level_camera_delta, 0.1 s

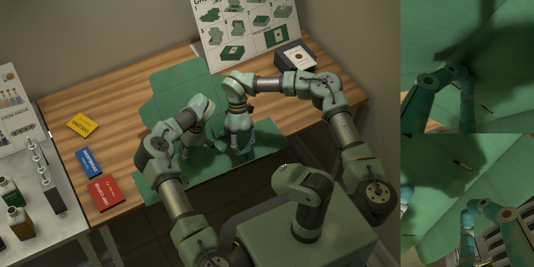R 76 1404 973, 5 89 -45, 52 -41 -75, 72, tips 0 -115 124, 7 4 147, -7 4 147. L -105 1445 991, -23 97 -6, 96 24 15, 73, tips 0 118 121, 7 -3 147, -6 -3 147. Base. Camera 2262, -3 80 60, 100 4 0

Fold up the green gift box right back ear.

R531487512503488496501t500498498i499500500m500501500 L499495497499500502503t500499501i505500503m500500501 B500500500
